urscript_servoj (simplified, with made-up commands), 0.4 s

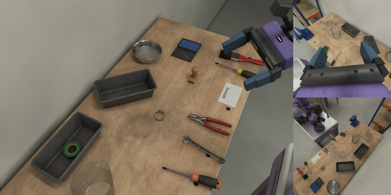R joints 16 -17 -14 139 71 58 56, 590 -115 458, 68 58 -45, 71 -69 18, 94. Camera 573 324 827, 31 -55 -78, -87 -49 -1
servoj([0.2706, -0.3034, -0.2521, 2.4239, 1.2416, 1.0101, 0.9794])
rq_move(0)

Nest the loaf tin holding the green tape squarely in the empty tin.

servoj([0.2533, -0.2773, -0.2310, 2.4183, 1.2783, 0.9814, 0.9654])
